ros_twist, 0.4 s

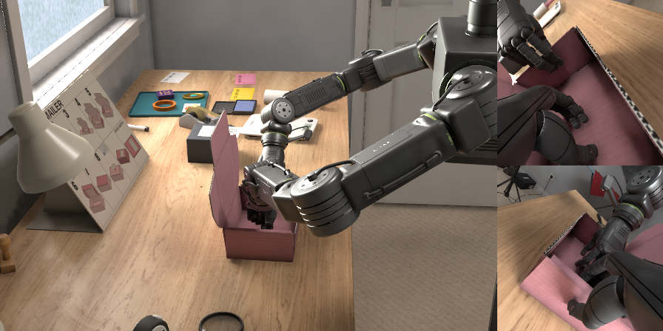R 468 -99 799, 2 11 -99, -2 99 11, 5, tips 13 31 102, 19 48 104, 5 48 103, -9 36 46, -19 35 43. L 465 28 767, -1 9 -100, -22 97 9, 29, tips 12 -19 104, 20 -59 105, 5 -61 105, -8 -34 56, -18 -33 50. Base. Camera 227 1391 1590, 18 -89 -43, -98 -19 -2

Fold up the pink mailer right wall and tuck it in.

right_twist: {linear: {x: 0.004, y: 0.000, z: 0.014}, angular: {x: -0.01, y: -0.03, z: 0.00}}
right_gripper: {position: 0.000}
right_thumb: {thumb_x: 0.000, thumb_y: 0.000, thumb_z: 0.000}
right_index: {index_x: 0.002, index_y: 0.002, index_z: 0.001}
right_middle: {middle_x: 0.000, middle_y: 0.000, middle_z: 0.000}
right_ring: {ring_x: 0.000, ring_y: 0.000, ring_z: 0.000}
right_little: {little_x: 0.000, little_y: 0.000, little_z: 0.000}
left_twist: {linear: {x: 0.001, y: 0.000, z: 0.000}, angular: {x: 0.00, y: 0.00, z: 0.00}}
left_gripper: {position: 0.038}
left_thumb: {thumb_x: 0.000, thumb_y: 0.000, thumb_z: 0.000}
left_index: {index_x: 0.002, index_y: -0.002, index_z: -0.001}
left_middle: {middle_x: 0.001, middle_y: 0.003, middle_z: 0.000}
left_ring: {ring_x: 0.000, ring_y: 0.000, ring_z: 0.000}
left_little: {little_x: 0.000, little_y: 0.000, little_z: 0.000}
cmd_vel: {linear: {x: 0.000, y: 0.000}, angular: {z: 0.000}}
